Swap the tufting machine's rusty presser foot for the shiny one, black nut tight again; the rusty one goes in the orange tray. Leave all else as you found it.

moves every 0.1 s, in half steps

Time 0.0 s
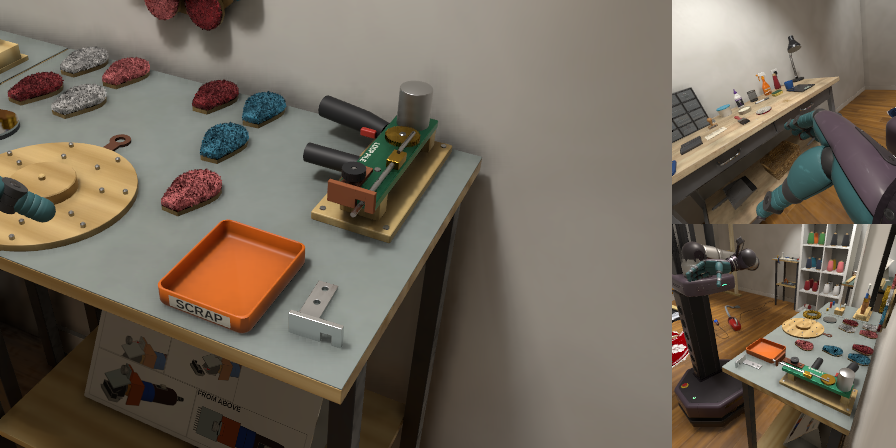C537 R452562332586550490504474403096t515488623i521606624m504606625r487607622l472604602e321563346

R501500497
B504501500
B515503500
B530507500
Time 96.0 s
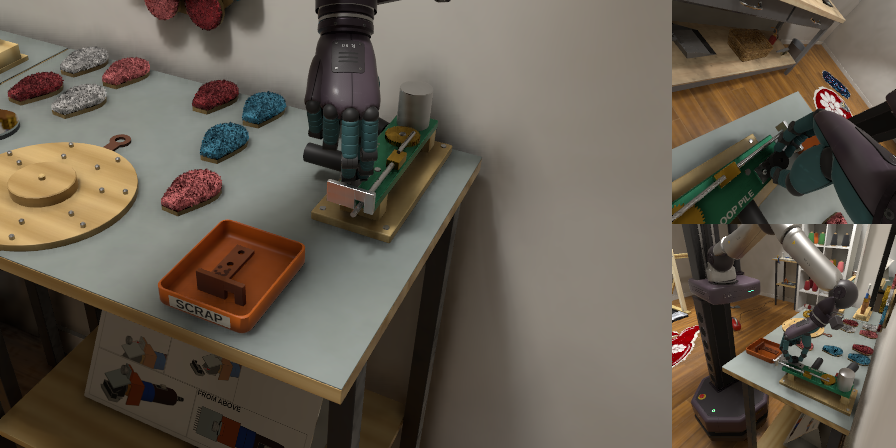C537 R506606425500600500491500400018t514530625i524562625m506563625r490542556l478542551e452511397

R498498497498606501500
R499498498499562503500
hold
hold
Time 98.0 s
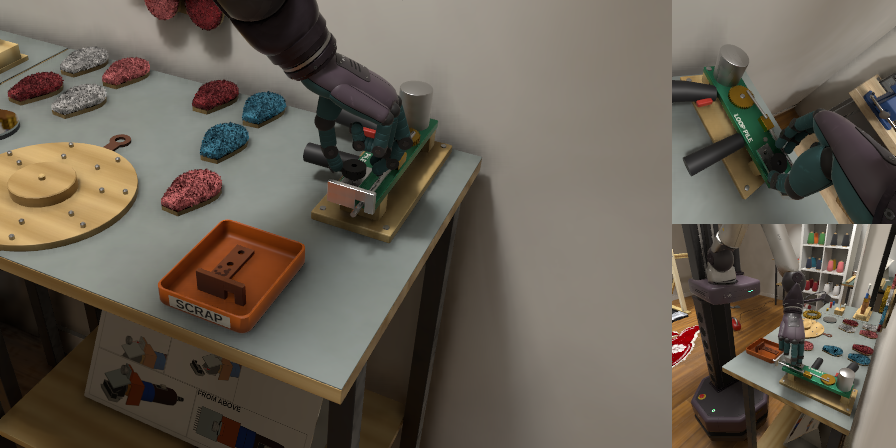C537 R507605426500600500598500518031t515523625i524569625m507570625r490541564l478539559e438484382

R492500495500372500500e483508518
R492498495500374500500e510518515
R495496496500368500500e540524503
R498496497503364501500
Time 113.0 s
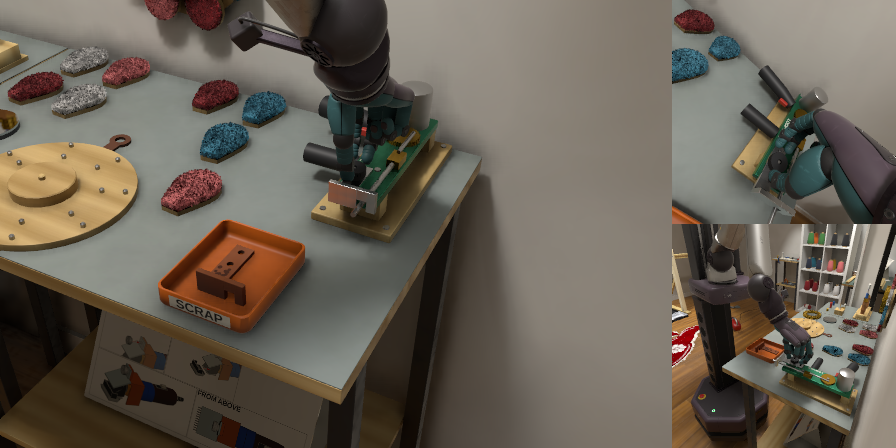C537 R506605426501600500524500597030t515525625i524569625m506570625r490540566l479539559e445487381

R500498496501368502500
R501498494501368502500
R501500494500368500500
R500500493500368500500
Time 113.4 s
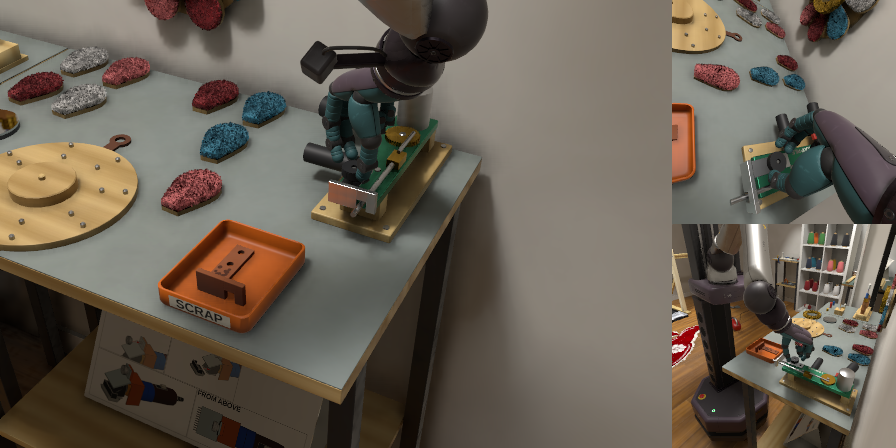C537 R506605426501600500449500586030t515525625i524569625m506570625r490540566l479539559e457497382

R500500496500368500500
R500500496498368501500
R501502497498376501500
R501500497498412501500
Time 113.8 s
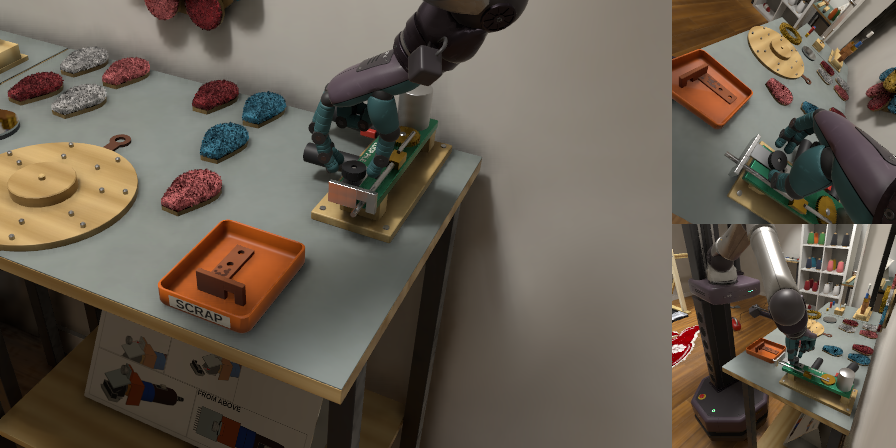C537 R506606425501600500404500528030t515525625i524569625m506570625r490540566l479539559e463511387

hold
hold
R498500497500498500500
R499500498
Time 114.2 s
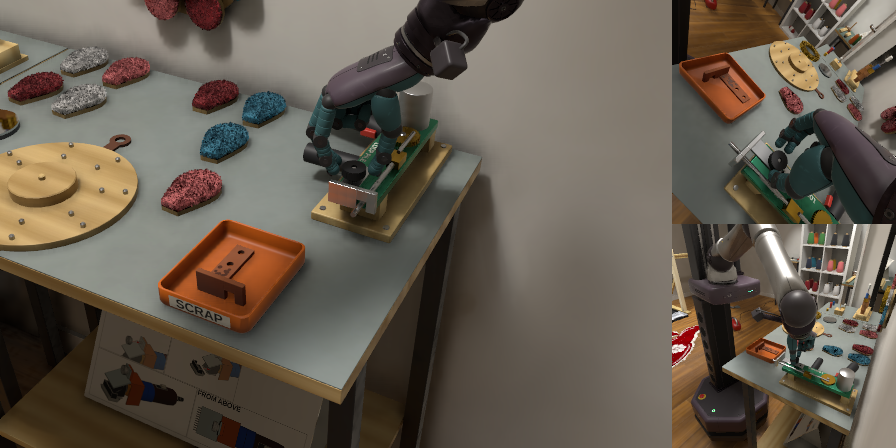C537 R506606425500600500401500516030t515525625i524569625m506570625r490540566l479539559e464514389

R499500498
R499500498500502500500t500506500i500495500m500495500
R499500498500506500500
R499500498500512500500t500506500i500495500m500495500
R499500498500518500500t500500499i500495500m500495500
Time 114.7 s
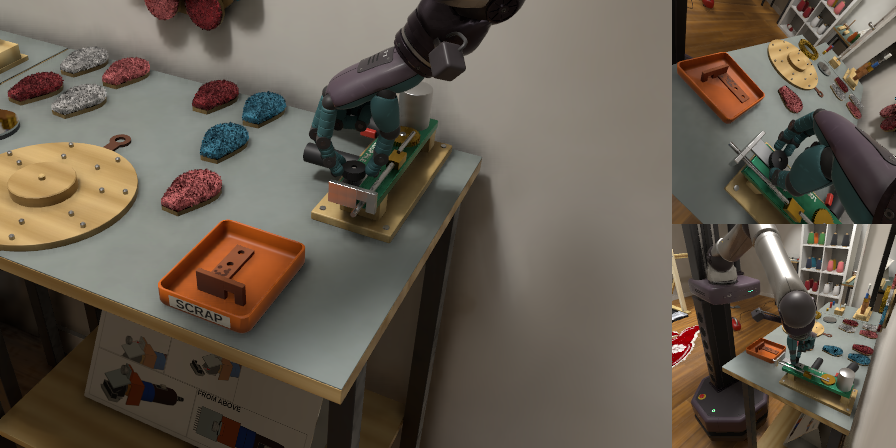C537 R506606425500600500402500519022t515528625i524565625m506565626r490540566l479539559e464514389

R497500499500542500500i500495500m500497500
R497500499500580500500t501505499i499499500m500498499
R499498498500616500500t502513498i499498499m500497498r500500498l500500499e478426469
R501498497502636499500t502519495i499495498m500494497r500500497l501500497
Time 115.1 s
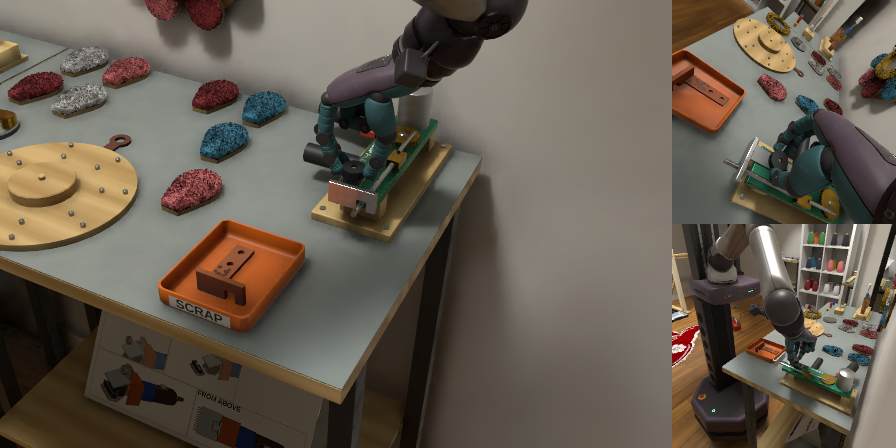C537 R506606425500600499416500554020t515528625i524563626m506564625r490540566l479539559e462508386

R499498498502642499500t502515496i499495498m500494498
R497498499502642499500t502515496i499494498m499493497r500500497l501501497
R498498501500642500500t502516496i498493498m499492497r500500497
R500498500500642500500t502518495i499492498m499491497r500500497l500500498
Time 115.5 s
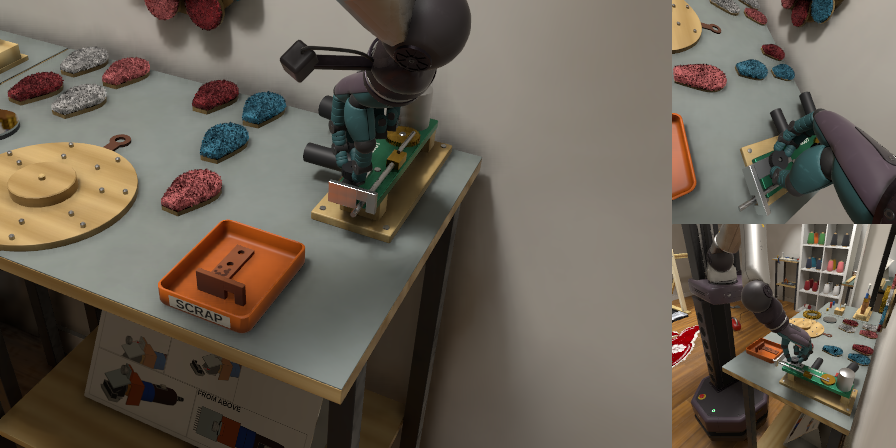C537 R506606425500600500484500599019t515529625i524562625m506564625r490540562l479540556e453493382

R500498500500642500500m500492497r500500497l500500498
R499498498500642500500t502519494i499493498l500500498
R499498498499642498500r500501497l500501498
R499498498499642498500
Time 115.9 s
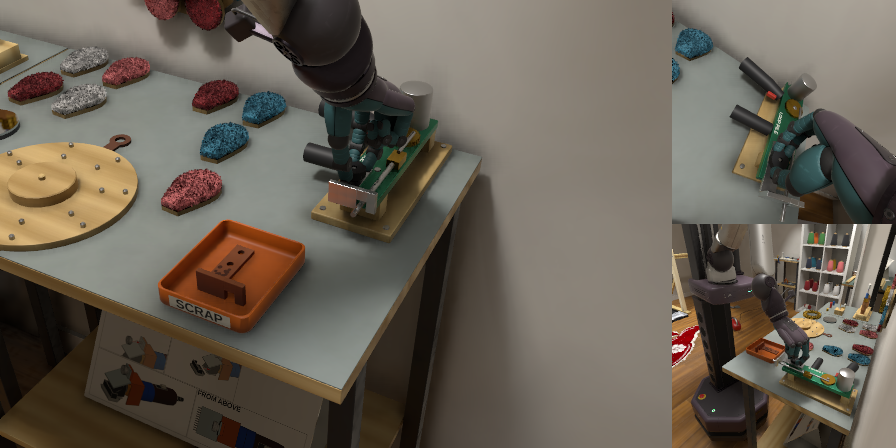C537 R506606425499600500562500578018t514529625i524562625m506563625r491540559l479540553e440485383

R502498499499642498500
R502498499499642498500r499501499l500501498
R502498499499642498500e499522524
R502498499497642499500
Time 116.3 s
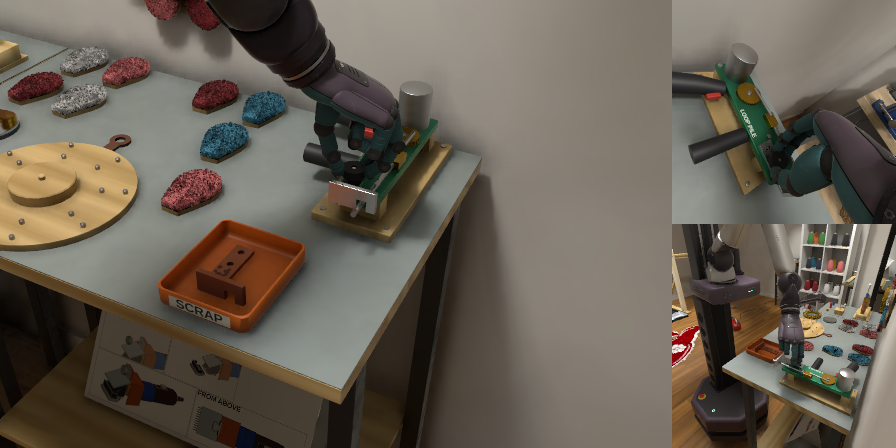C537 R506606425500600501600500506018t514529624i524562625m506563625r490541557l478541551e435485386

R502498499498642501500r500501499
R501498497498642501500
R501498497500642500500
R501498497500642500500e550590546
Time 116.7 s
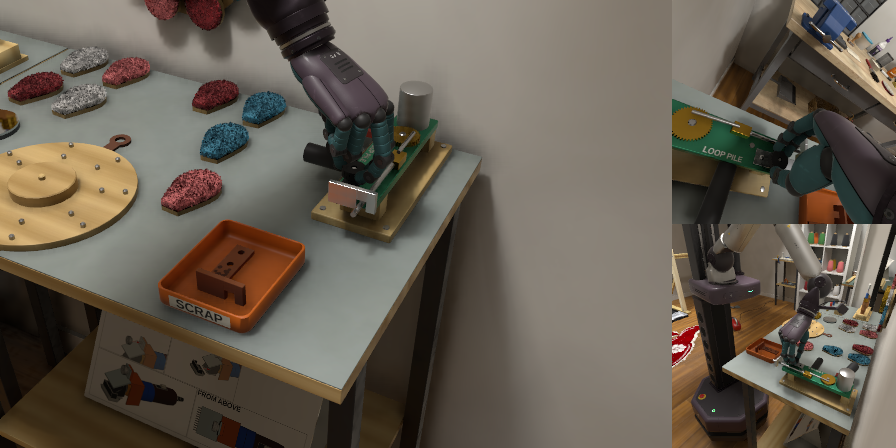C537 R506606425500600501572500430018t515529624i524562625m506563625r490542556l478542551e438495394

R502498499500642500500
R502498499499642503500
R502498499499642503500
R501498497501640502500
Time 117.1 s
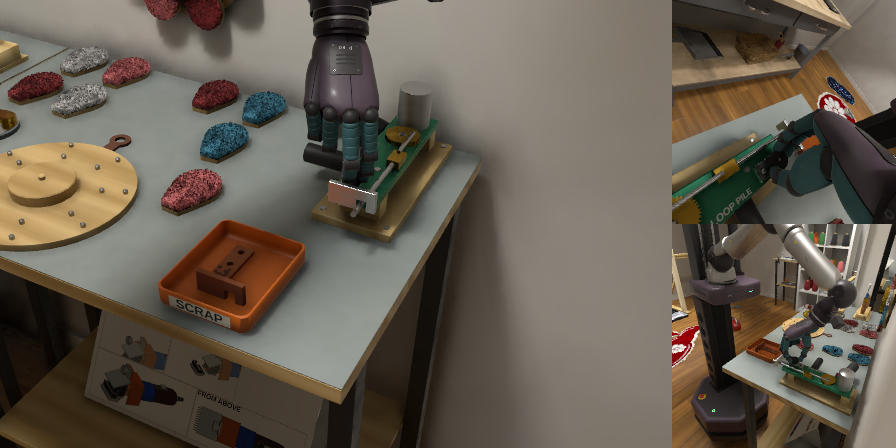C537 R506606425500600500496500400018t515529624i524562625m506563625r490542556l478542551e449511399

R501498497501616502500
R501498497501572502500
hold
R501498497500508500500
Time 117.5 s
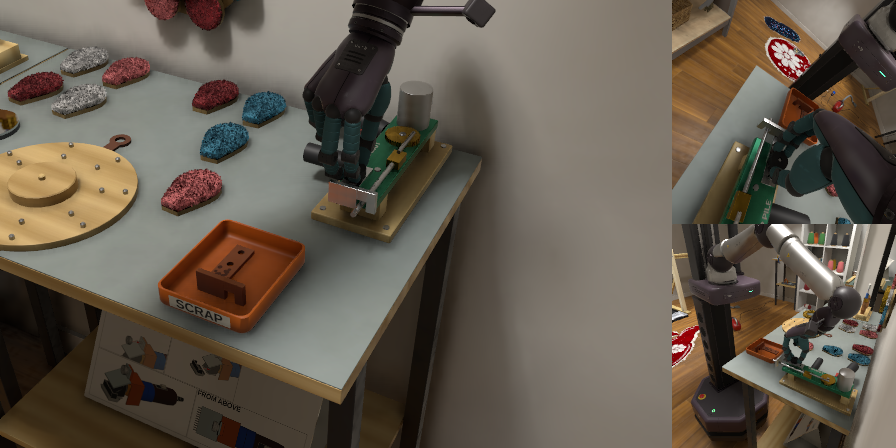C537 R506606425500600500447500415018t515529625i524562625m506563625r490542556l478542551e457519397

hold
hold
R501498497500488500500t501514496i499495498m500494498r500501500
R501498497500474500500t500505499i500498499m500498499
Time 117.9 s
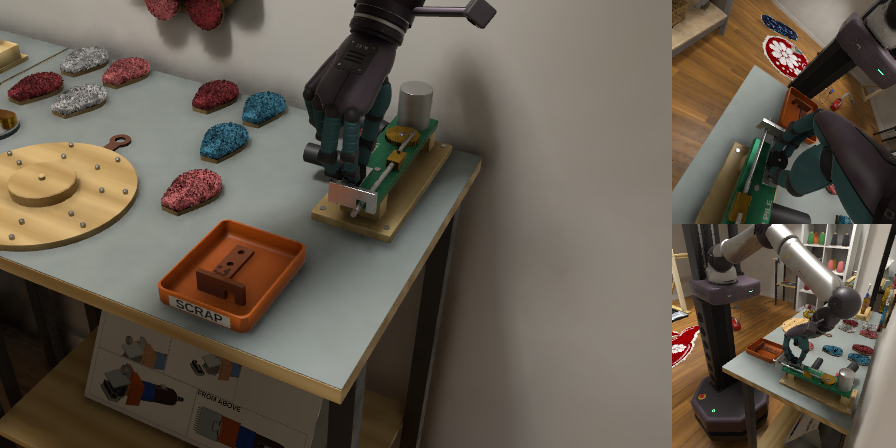C537 R506606425500600500447500415019t515529625i524562625m506563625r490542556l478542551e458519397

R502498499502436499500t500499500i500501500m500501500r500499500e471474511
R502498499502402499500t500498500i500504500m500504500r500499500
R500498500502374499500t499496499i500506500m500506500
R502498499501362497500i500506500m500505500r500500503l500499503
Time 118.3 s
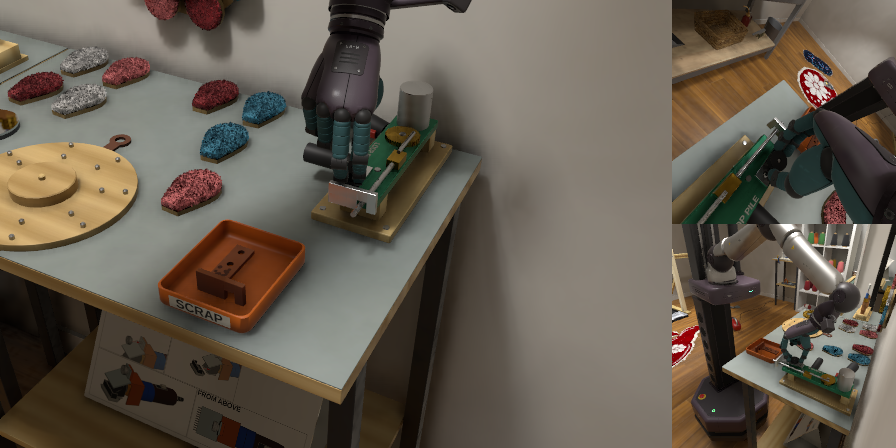C537 R505606425499600501490500401025t515525625i524565625m506564625r490542556l478542551e450512398

R504496500501360497500t499498500m500506501r500499504e430412487
R504496500499358498500t500500501m500506501r500499507l501498506
R504496502499358498500t500501500l500499503
R502498503501358497500m500501500r500500504
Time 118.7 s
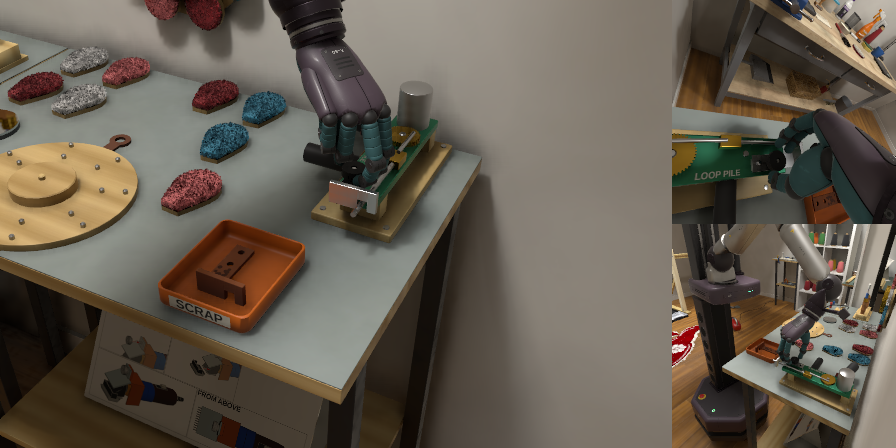C537 R506606425499600500564500423031t515524625i524569625m506571625r490540563l479539556e439497395

R502498503501358497500m500499500l500500502e471430450
R501498502502360499500m500498500r500500502
R501496502502360499500
R499498503502360499500l500500502
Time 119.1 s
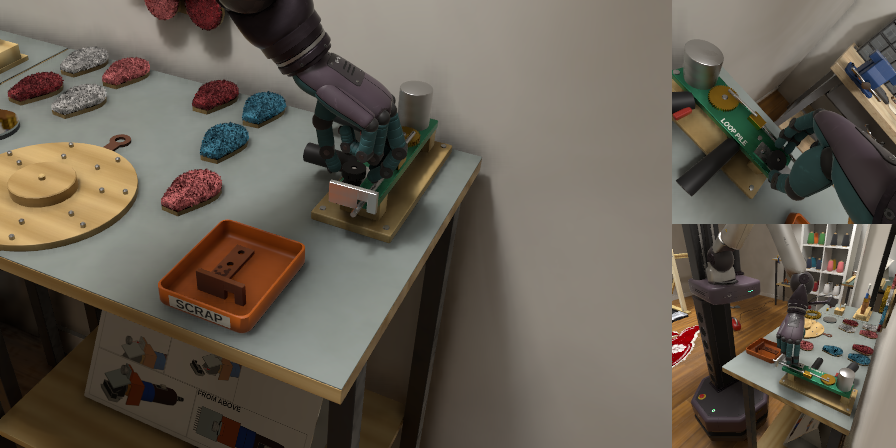C537 R506606425500600500600500492030t515524624i524569625m506569625r490540565l478539558e436486386

R498498504502358499500
R497498502500358500500
R497498499500358500500e538508485
R499496498502360499500l501500500
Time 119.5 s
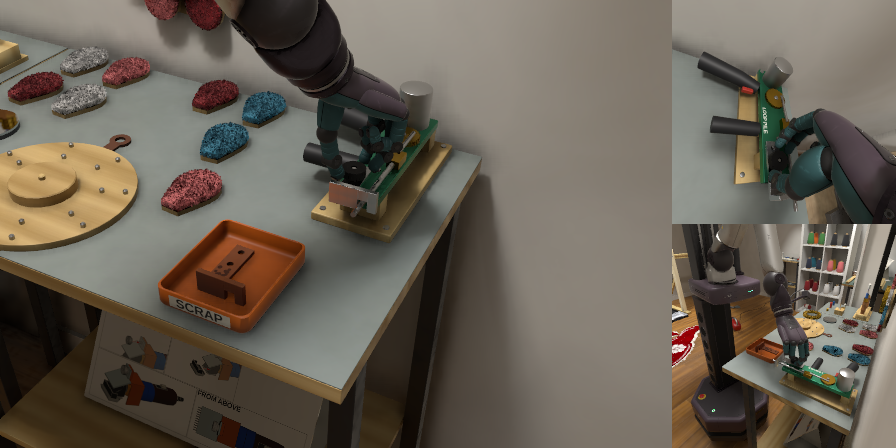C537 R506606425500600500575500566030t515524624i524569625m506569625r490540566l478539559e439484382

R499498498502360499500
R499498498502360499500
R498498497500358500500
R498498497500358500500
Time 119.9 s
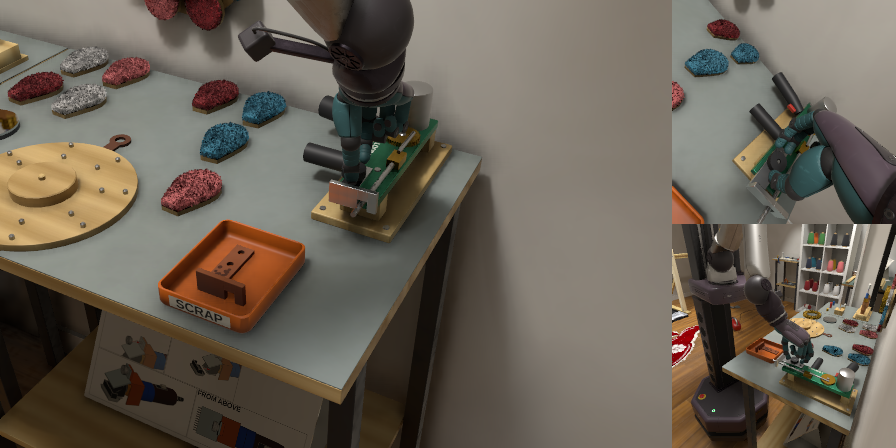C537 R506605426501600500505500600030t515524624i524569625m506569625r490540566l479539559e450490381

R498498494501360502500
R498500494501360502500
R500500493500360500500
R500500496500360500500
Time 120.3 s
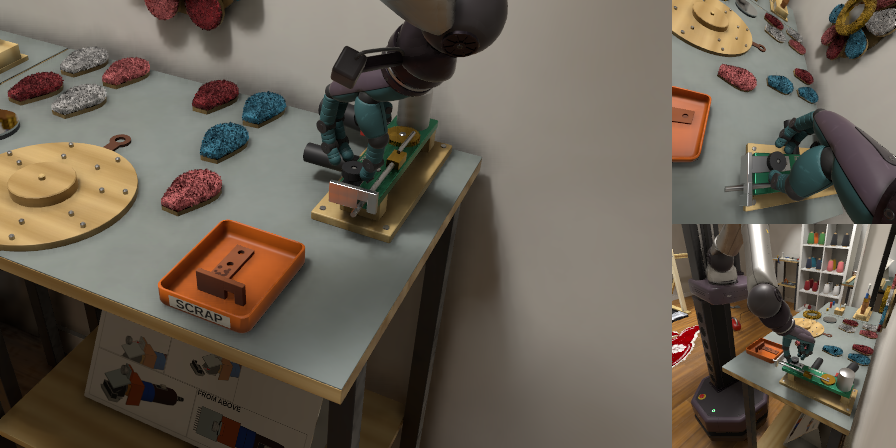C537 R506605426501600501432500573030t515524624i524569625m506569625r490540566l479539559e460502384

R500500496498360501500
R500500496498362501500
R500500496498364501500
R499500498498372501500
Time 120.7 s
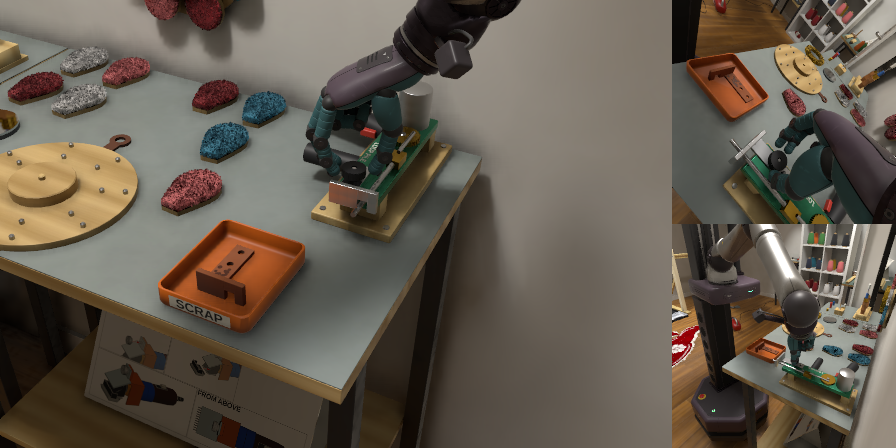C537 R506606425500600501400500501030t515524624i524569625m506569625r490540566l479539559e464517390

R499500498498408501500
hold
R500498496500484500500
hold
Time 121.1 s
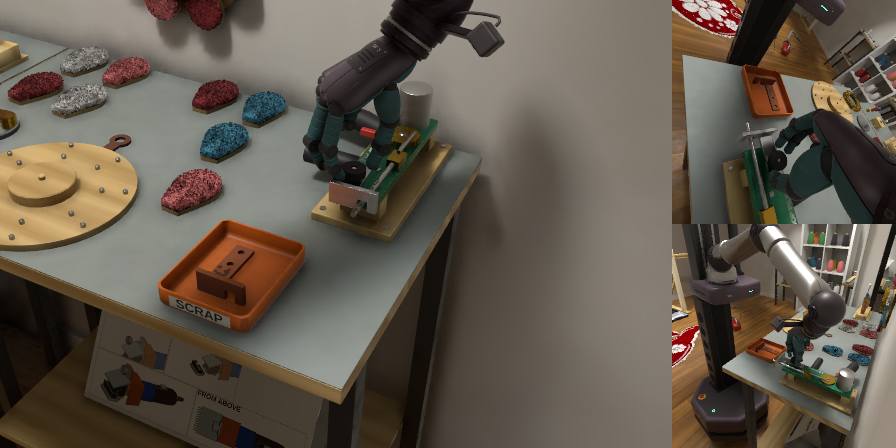C537 R506606425500600500408500461030t515524624i524569625m506569625r490540566l479539559e462522394

hold
hold
R499500498500504500500t500504500i499495500m500495500
R499500498500508500500
R499500498500516500500t500504500i500495500m500495500
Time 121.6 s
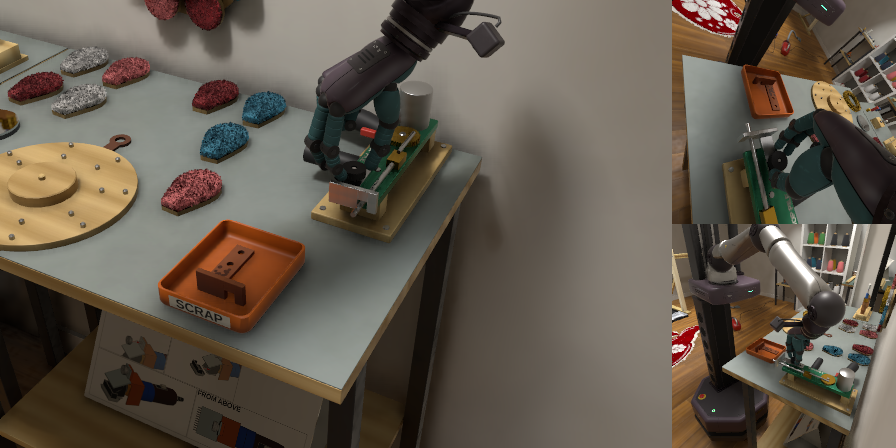C537 R506606425500600500407500462024t515527624i524566625m506565625r490540566l479539559e462522394

R499500498500526500500t500499500i500495500m500495500
R499500498500558500500i500495500m500499500
R499500498500594500500i500495500
R499498498500622500500t501507499i499498499m500496498
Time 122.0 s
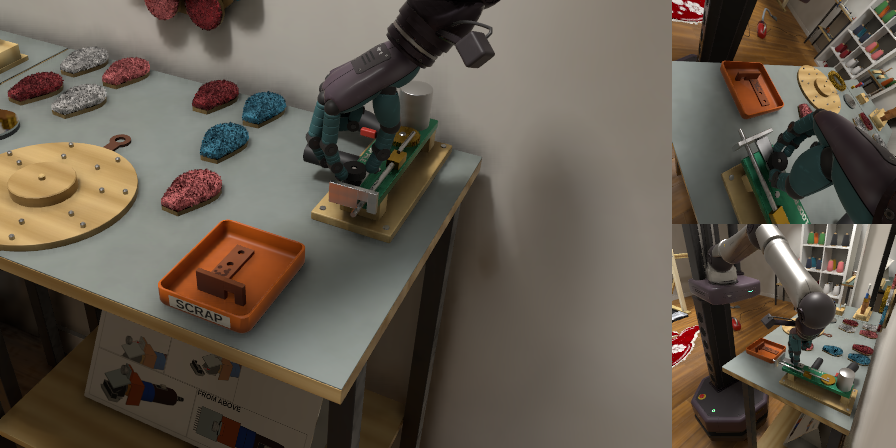C537 R506606425500600500400500490022t515526624i524562626m506564626r490540566l479539559e464519392

R500498500500634500500t501513497i499496498m500492497r500500497l500500498
R500498500502636499500t502518495i498493497m499490496
R500498500502636499500t501511497i499495498m499493497r500500497l501500497
R500498500502636499500r500500497
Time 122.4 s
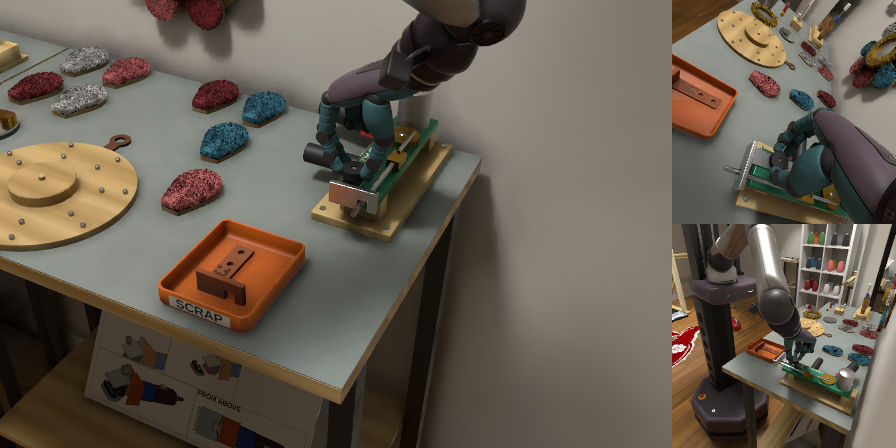C537 R506606425500600500423500564018t516529624i524561625m506563625r490540563l479539557e461506386

R500498500500636500500t500512497i499494498m500493497l501500498
R502498499500636500500t500514496i499493498m500492497r500500497l500500498
R501498497500634500500t500516495l500500498
R501498497500634500500m500492497r500500497l500500498
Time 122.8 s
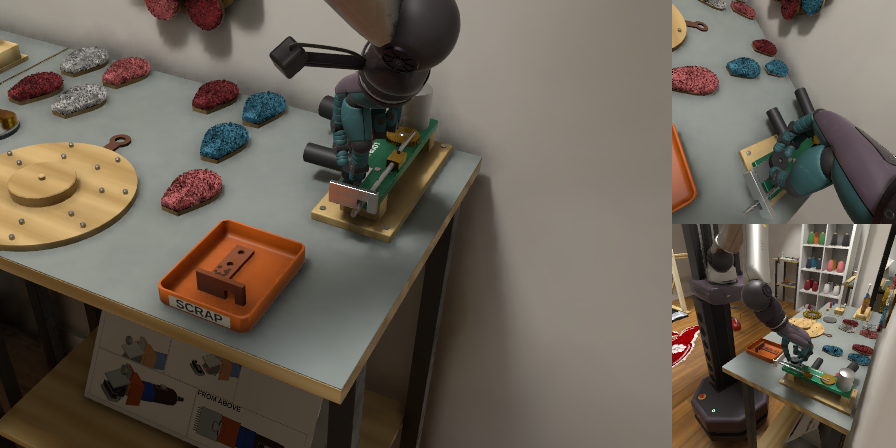C537 R506606425499600500492500600018t515529624i524561625m506563625r491540560l479540554e451493384

R501498497499634498500l500501498
R501498497499636498500r499501498l500501498
R501498497499634498500
R501498497499630498500
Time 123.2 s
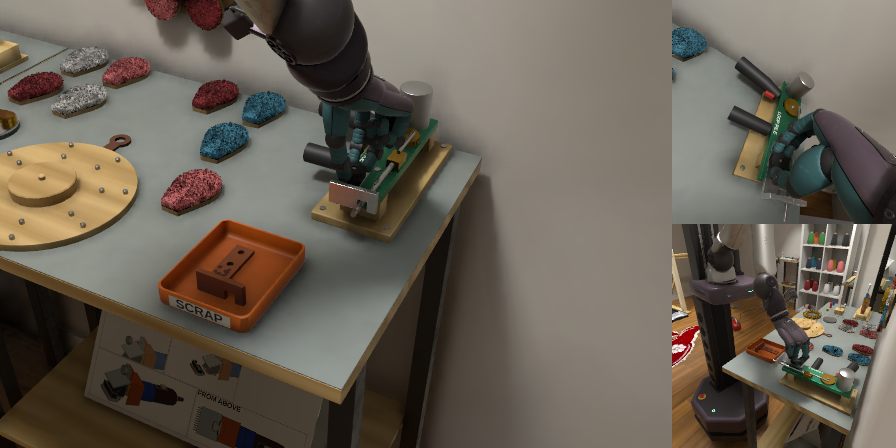C537 R506606426499600500565500576018t515529624i524561625m506563625r490541557l479541552e438486385

R501498497499624498500r500501499l500501499e488484489
R502498496499624498500
R502498496500628500500
R500498496498632501500r500502499
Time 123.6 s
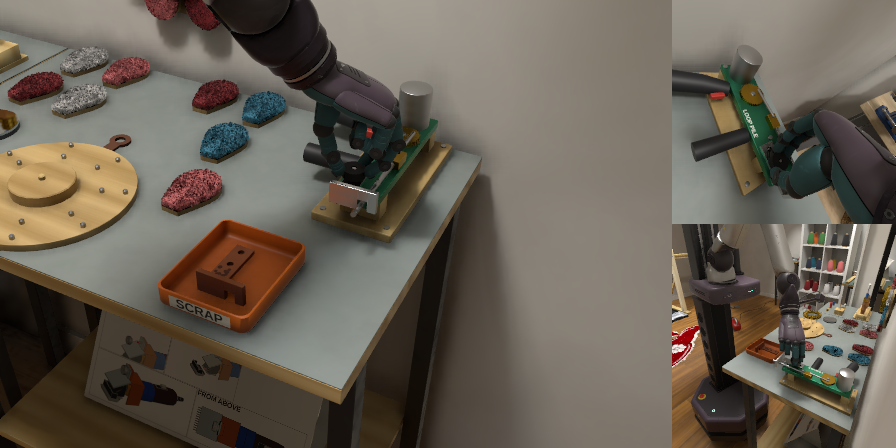C537 R506606426500600501599500512018t514529624i524560625m506563625r490542556l478541551e436485385

R500498496498634501500
R498498497498636501500
R498500497498636501500e532572551
R498500497499636503500
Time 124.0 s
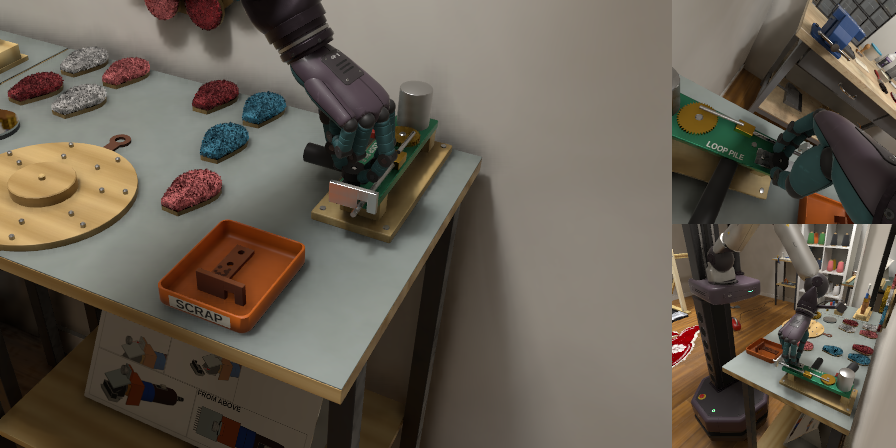C537 R506606425501600501578500437018t514529624i524561625m506563625r490543556l478542551e437494393

R498498497499634503500
R498498497499634503500
R498498497499634503500
R498500497499634503500
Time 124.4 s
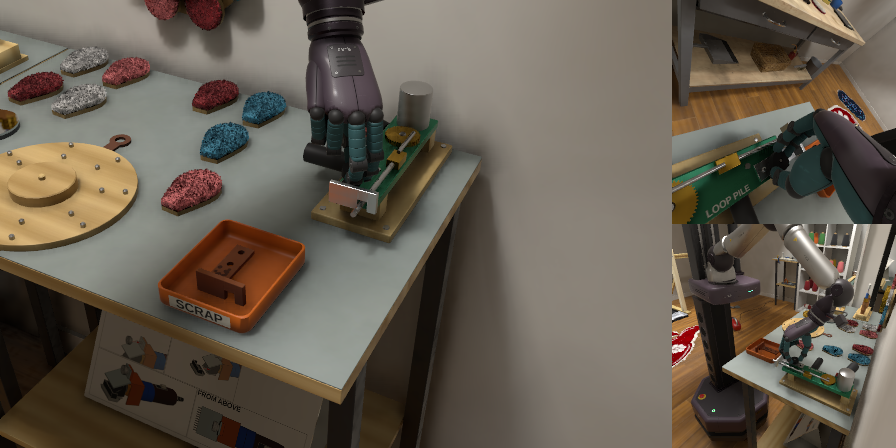C537 R506606425501600500510500401018t514529624i524561625m506563625r490543556l478542551e447508399

R499498498501634502500e585584484
R499498498501604502500
R499498498501560502500
Rt503515496m500490496
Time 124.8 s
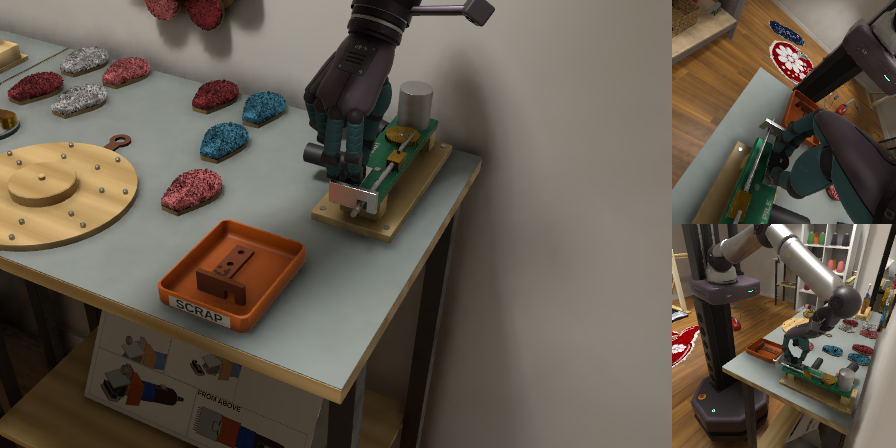C537 R506606425500600500449500414018t513529623i524561625m506564626r490543556l478542551e458519396

hold
hold
R497498499500490500500t503513496i498494498m499491496
R497498499500474500500t501506498i499497499m500496498
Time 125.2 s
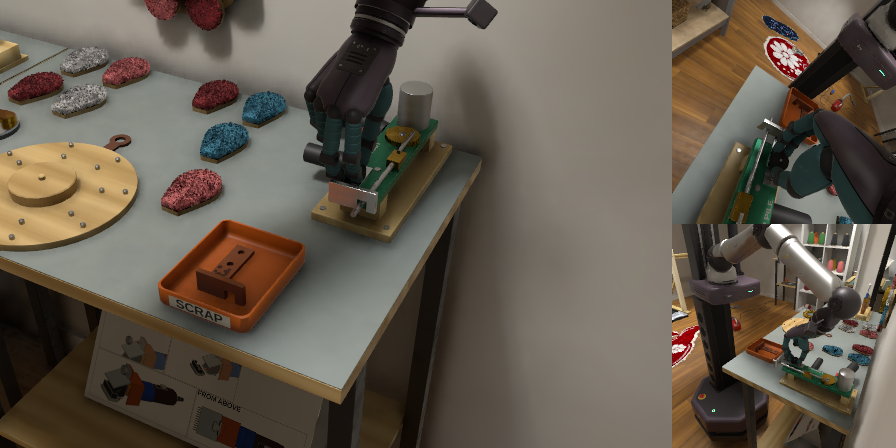C537 R506606425500600500448500415018t513529624i524561625m507564625r490543556l478542551e458520396

R497498499502438499500t500499500i500501500m500501500
R497498499502402499500t500498500i500503500m500503500
R497496499502376499500t499496500i500504500m500504500
R499496498499364498500i500503500m500504500
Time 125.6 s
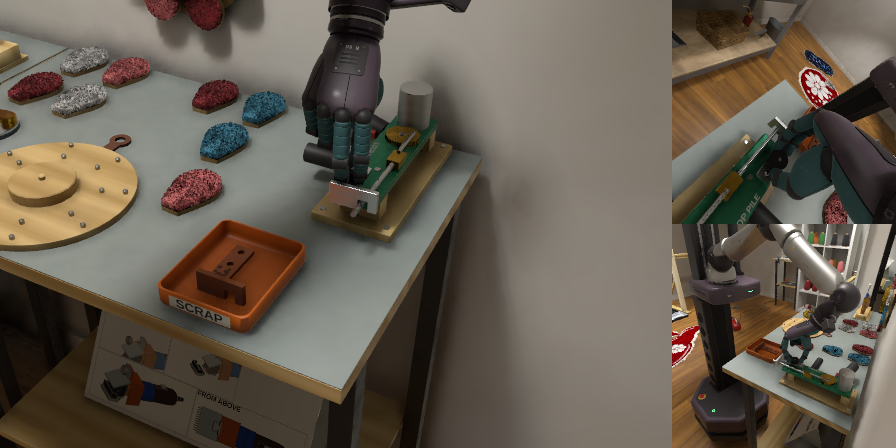C537 R506606426500600501490501400024t514527624i525565625m506565625r490543556l478542551e450512399

R502496496499360498500t499498500e429410485
R500496496499360498500m500503501
R500496496499360498500i500502500m500502500r500499501l500499501
R498496497499362498500t501500500m500501500r500499502l501498503
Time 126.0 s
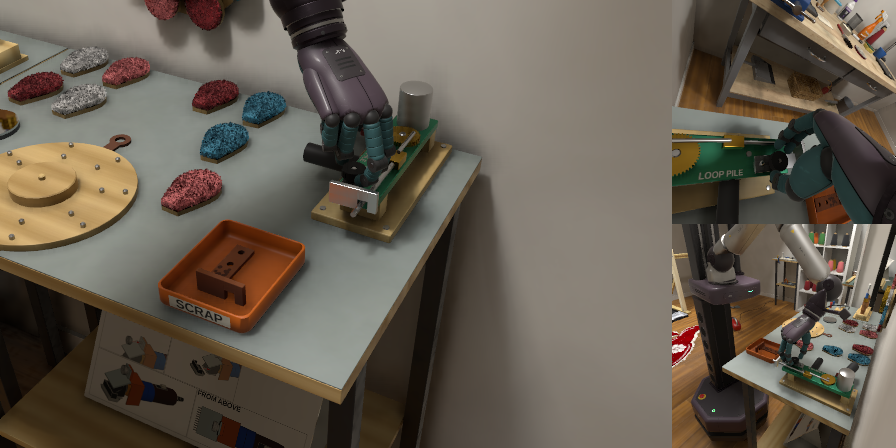C537 R506606425500600501565501424029t513525624i525567625m506570626r490543556l478541551e439497395

R497498499499362498500i499502500r500498506l500498505e471430450
R499498498499362498500m500499500r500499504
R499498498500360500500t501500501r500497504l500500502
R498498497500360500500r500498503l501500502
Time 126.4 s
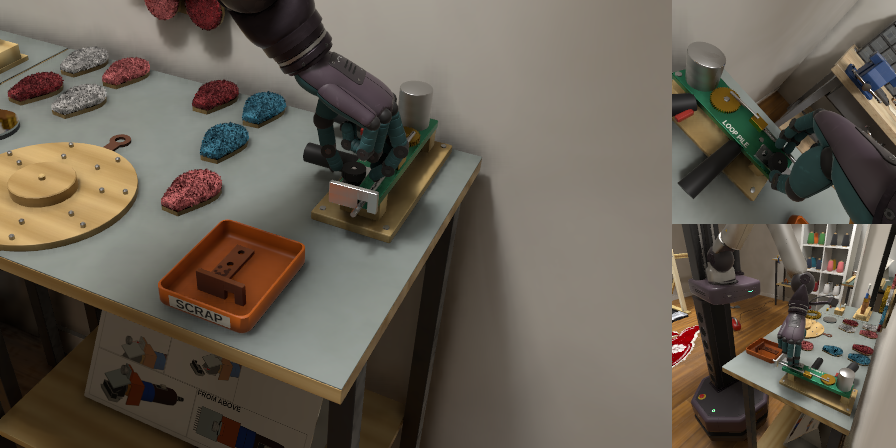C537 R507606426500600500600500493030t515524624i524569625m506569626r490541561l478539556e436487387

R495498496500360500500r500499503
R494500494500362500500e510498494
R494500494501362502500r500501502l500500502e528510496
R494500494501362502500
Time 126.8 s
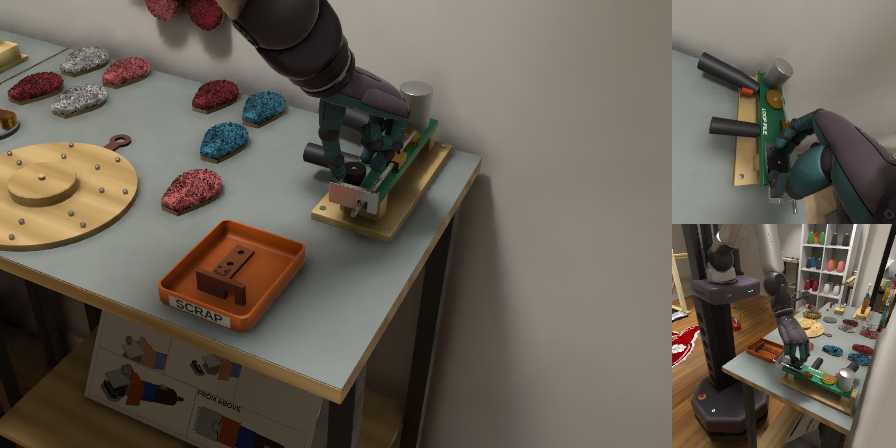C537 R506606426500600499575500567030t515524625i524569625m506569625r490540564l479539558e438485383

R497498495501362502500
R497498492503362501500
R497498492500362500500
R497500492500360500500
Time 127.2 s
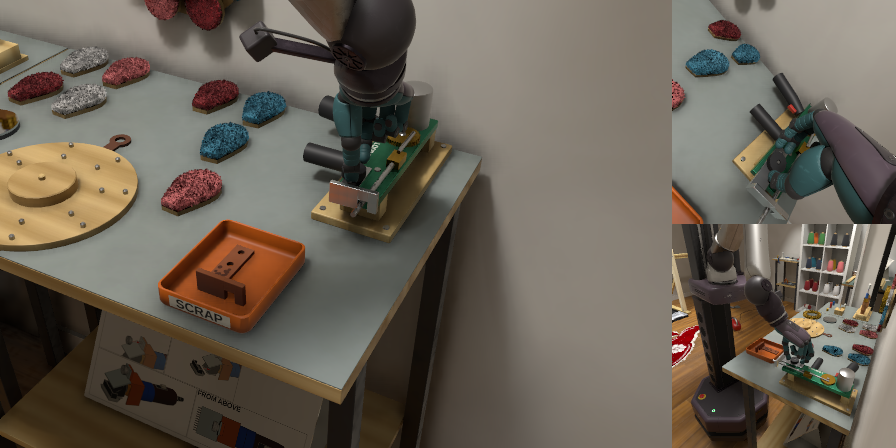C537 R506606426501600500504500600030t515524625i524569625m506569625r490540565l479539559e449490382

R498500494500360500500
R497500492501362502500
R497500492499362503500
R498500494498362501500
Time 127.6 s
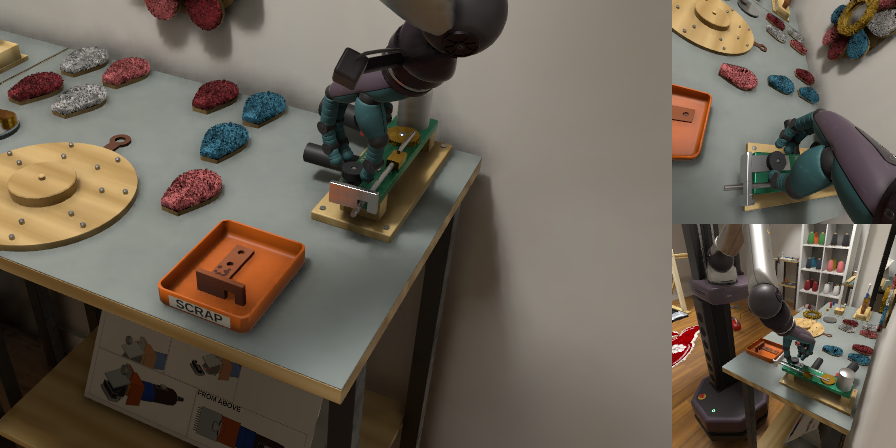C537 R506606426501600501431500572030t515524625i524569625m506569625r490540565l479539559e460503384

R500500496498364501500r500500501
R500500496498364501500
R498500497498364501500
R498500497500372500500
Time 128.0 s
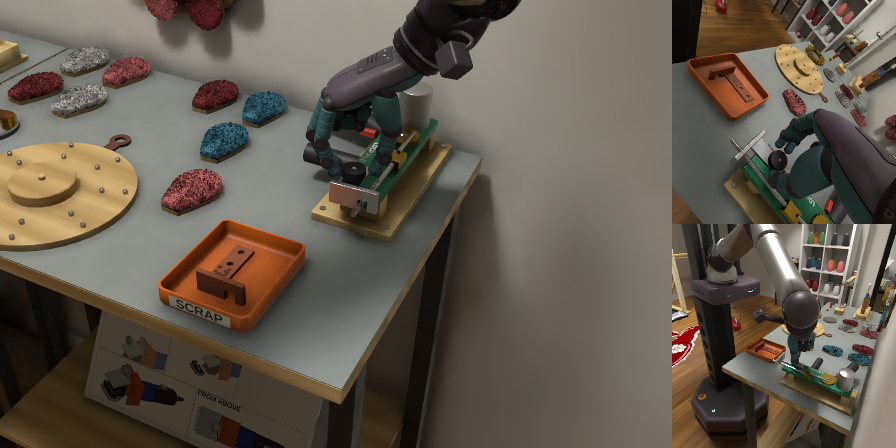C537 R506606425500600500400500500030t515524625i524569625m506569625r490540566l479539559e464517391

R499500498500410500500
R499498498498452501500
hold
hold
